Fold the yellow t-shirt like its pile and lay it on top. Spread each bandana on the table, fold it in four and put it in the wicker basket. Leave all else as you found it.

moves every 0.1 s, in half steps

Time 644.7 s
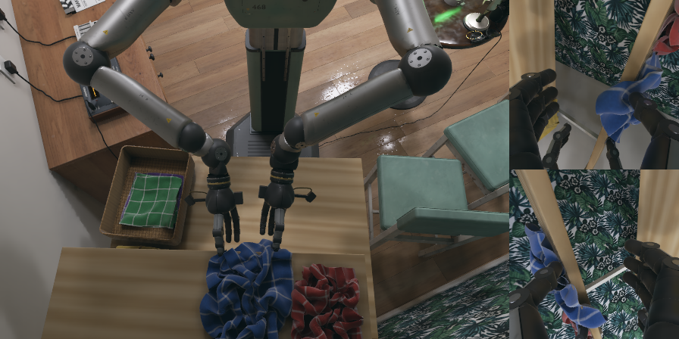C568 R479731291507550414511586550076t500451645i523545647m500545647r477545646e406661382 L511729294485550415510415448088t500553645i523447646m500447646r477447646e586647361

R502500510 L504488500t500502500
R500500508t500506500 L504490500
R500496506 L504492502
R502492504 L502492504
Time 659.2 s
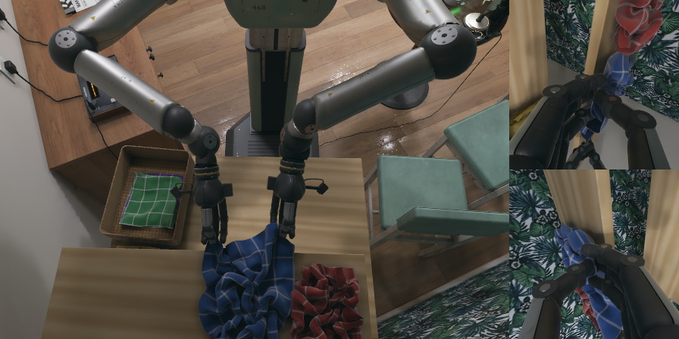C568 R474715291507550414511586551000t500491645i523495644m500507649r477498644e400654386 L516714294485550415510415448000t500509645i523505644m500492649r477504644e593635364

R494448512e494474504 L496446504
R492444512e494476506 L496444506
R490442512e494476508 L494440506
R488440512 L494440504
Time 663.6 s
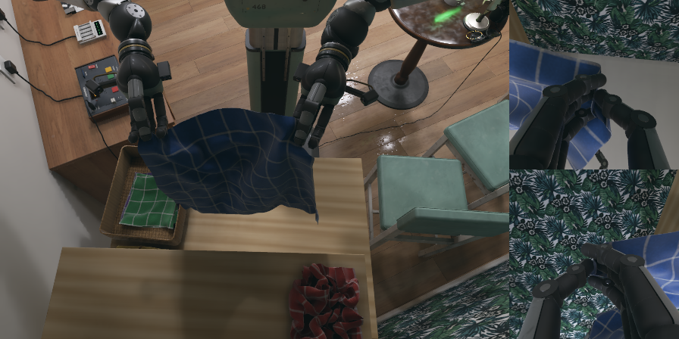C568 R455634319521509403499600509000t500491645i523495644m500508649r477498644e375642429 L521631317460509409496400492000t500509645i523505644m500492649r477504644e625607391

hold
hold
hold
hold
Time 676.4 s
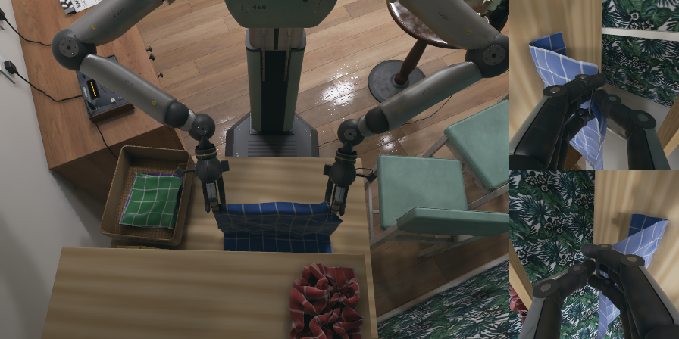C568 R470751322511562422491578562000t500493644i523495644m500509650r477497644e390669399 L558756320484562423488421439000t500508645i523505644m500492650r477504644e638669388

R501540544504500502500 L501538546506500498500e504532514
R503540544504500500500 L501540544506500500500e504534516
R503538544506500500500 L503538544504500500500e500526510
R501538544506500500500 L501538544504500500500e500530512
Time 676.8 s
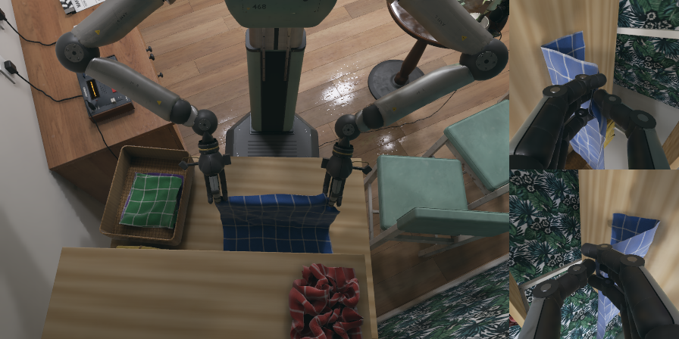C568 R470760332511565425491576565000t500493644i523495644m500509650r477497644e391673400 L558765330485565426487424436000t500508645i523505644m500492650r477504644e638676391

R501540544504500500500 L501538542506500500500e502534518
R501540544504500502500 L502536540506500498500e500528514
R501540542506500502500 L500534540506502498500
R501540542508500500500e502532514 L498534540506502498500
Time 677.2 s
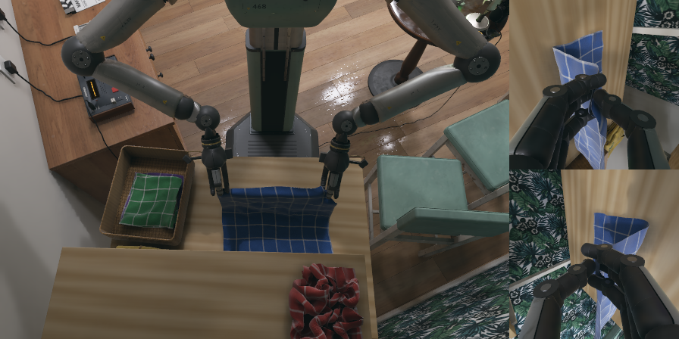C568 R470769341510569428490573568000t500493644i523495644m500509650r477497644e392678401 L558774339485569429486427433000t500508645i523505644m500492650r477504644e638682393

R501540544508500500500 L500532536506500498500
R501540546508500502500 L502532536508500500500
R503540544508500502500 L502530536508500500500e500520512
R503542544508500502500 L502532536508500498500e502528520
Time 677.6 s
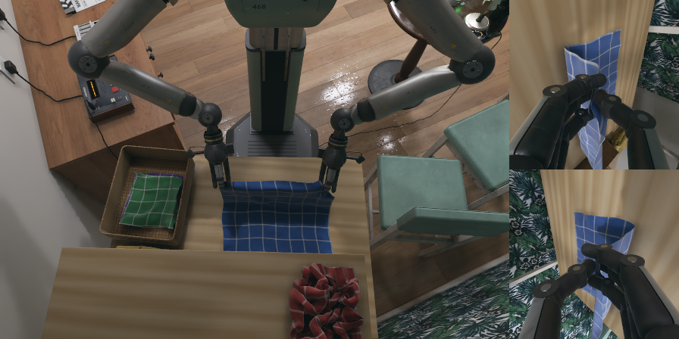C568 R470778351510573433489568573000t500493644i523495644m500509650r477497644e393683403 L558781346486573433485432429000t500508645i523505644m500492650r477504644e638686395

R501542546508500502500e504532516 L500530534508500498500
R501542546508500502500e502534522 L500530536508500498500
R501542546508500500500 L500530536508500498500
R501542544508500500500 L500530536508500498500
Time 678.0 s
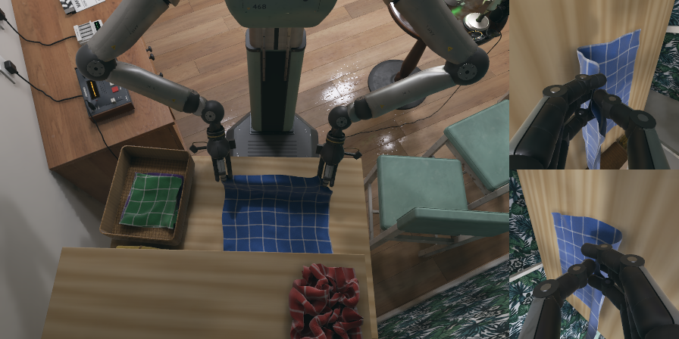C568 R471787359509577437489564576000t500493644i523495644m500509650r477497644e394690406 L559788353487576437484436425000t500508645i523505644m500492650r477504644e637690397

R501542544508500502500 L500530536508500498500
R503540546508500502500 L500532536508500500500
R503538544506500502500e506530520 L500532538508500500500
R501538544506500502500e504530524 L500532538508500498500
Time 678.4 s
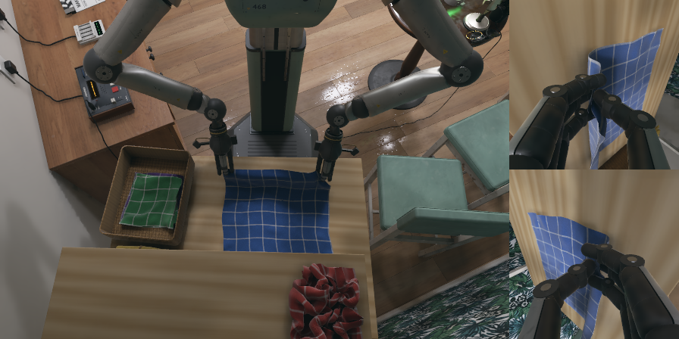C568 R471796369508581442488559580000t500493644i523495644m500509650r477497644e396696408 L559795360488580442484441421000t500508645i523505644m500492650r477504644e636693398

R501536544506500500500e506524516 L502532540506500498500
R500532540504500500500 L502530540504500500500e496524516
R500530536504500500500 L500528538504500500500e498528526
R502528534 L500526534e496524520
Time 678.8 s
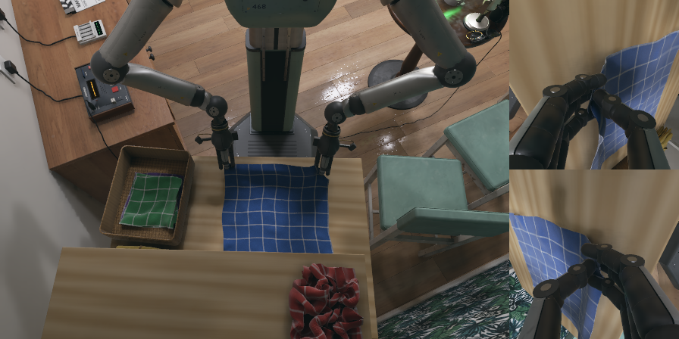C568 R471805379508583445488555582000t500493644i523495644m500509650r477497644e398701411 L559803370488583446483445418000t500508645i523505644m500492650r477504644e635698402

R502524530502500500500e506520516 L500524530502500500500
R500520528504500502500e500520524 L500520528502500498500
R498516522e500514518 L500516524502500498500
R498512518 L500514518502500500500
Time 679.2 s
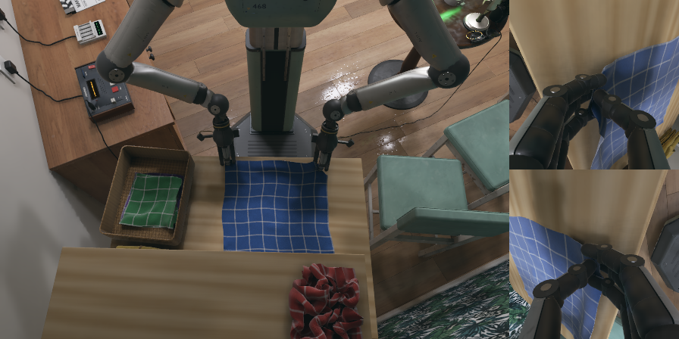C568 R471810385507585447488553584000t500494644i523495644m500509650r477497644e399705415 L559808375489584447483446418000t500508645i523505644m500492650r477504644e633702403

R500510516 L500512516
R502508512502500500500 L502508514502500500500
L502504508
hold
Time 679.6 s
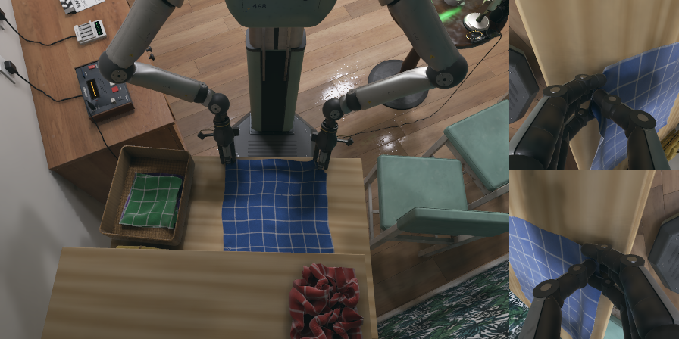C568 R472812387507585448488553584000t500494644i523495644m500509650r477497644e400706415 L560810378489585448483447417000t500508645i523505644m500492650r477504644e633703404

hold
L500498502
hold
L500498502
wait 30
L500500506
L500500512e504508512
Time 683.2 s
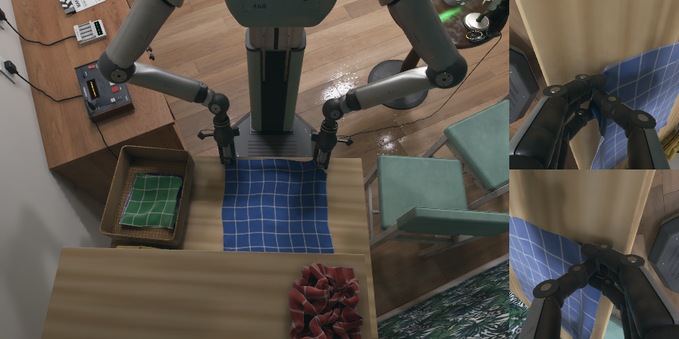C568 R472812387507585448488553584000t500494644i523495644m500509650r477497644e400706415 L559810378489585448483447417000t500508645i523505644m500492650r477504644e633703404

L502498516e506510520
L502498518e504508518
L500500514e500506510
L500500514
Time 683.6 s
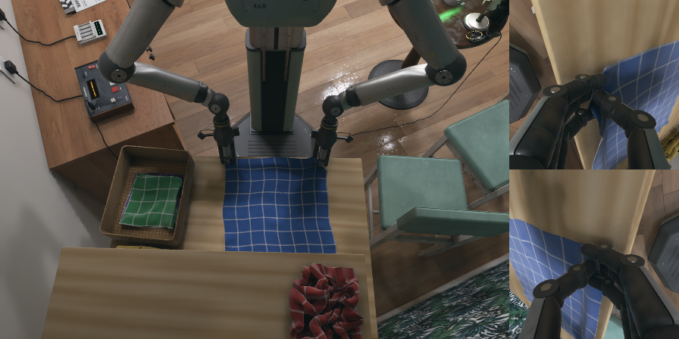C568 R472812387507585448488553584000t500494644i523495644m500509650r477497644e400706415 L560810381489585448483447417000t500508645i523505644m500492650r477504644e634705407

R500500502
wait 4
L500500502
L500500500
hold
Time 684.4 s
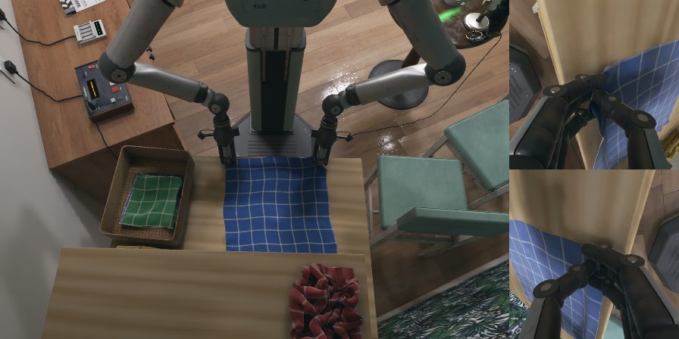C568 R472812387507585448488553584000t500494644i523495644m500509650r477497644e400706415 L560811382489585448483447417000t500508645i523505644m500492650r477504644e634705407

hold
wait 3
R500498504t500507496i500502500m500487494r500502500 L500500504t500491495i500499500m500513494r500499500
Rt500497499i500512502m500497496r500511502 L500498506t500501498i500489502m500502496r500489502
R500496508t500484501i500520503m500512498r500521503 L500496508t500514500i500480503m500487498r500476503
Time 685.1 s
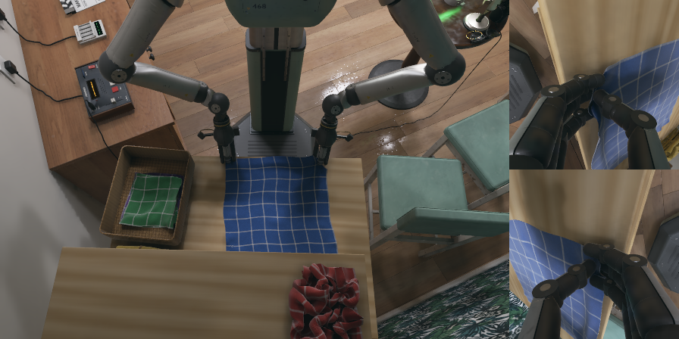C568 R472811387507585448488553584000t500493643i523500645m500510649r477502645e400706415 L560810382489585448483447417000t500508644i523500645m500491649r477499645e633705407

R500496510t500478501i500523502m500516497r500524502 L500496508t500520501i500477502m500487498r500472502
R500496510t500479501i500517501m500517498 L500494510t500521501m500483499
R500494510t500487500i500517500m500511499r500513500 L500492512t500513501i500484501m500488499r500487500e506504514
R500490512t500494500 L500492512t500506500e508506520
